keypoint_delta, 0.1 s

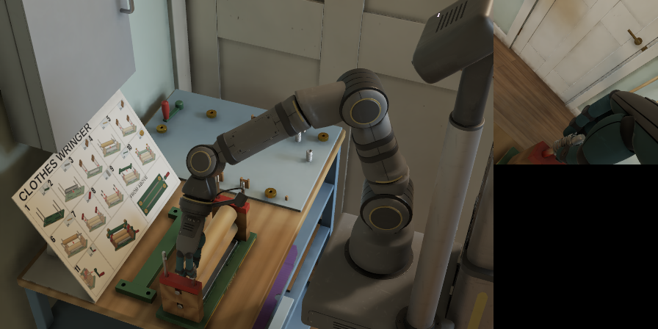R -116 1077 948, 0 100 -1, -40 -1 -92, 10, tips 12 27 105, 18 51 105, 3 49 105. Base. Camera 1249, -1 65 76, 100 1 0

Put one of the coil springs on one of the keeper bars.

R500522500496501491504501510t500506499i499496499m500498499 B500500500
